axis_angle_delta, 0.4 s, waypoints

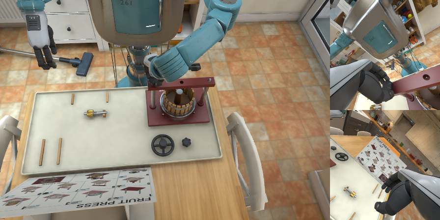R 422 -269 289, 0 0 -100, 100 0 0, 39, tips 15 20 124, 22 74 126, 4 73 125. L 460 41 208, 1 -1 -100, 92 39 0, 26, tips 14 -25 124, 22 -66 126, 4 -67 125. Base. Camera 932 -12 860, -47 10 -88, 10 99 6

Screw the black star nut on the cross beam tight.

right position: 0.0 0.0 0.0; rotation: 0.80 0.07 -0.59 0.2; gripper: 3.9; thumb: 0.0 -0.1 0.0; index: 0.0 0.0 0.0; middle: 0.0 0.0 0.0
left position: 0.1 0.1 0.0; rotation: 0.02 0.00 -1.00 38.5; gripper: 1.1; thumb: 0.2 -2.3 -0.7; index: -0.1 1.8 -0.6; middle: 0.0 0.9 -0.3
base: 0.0 0.0 0.0
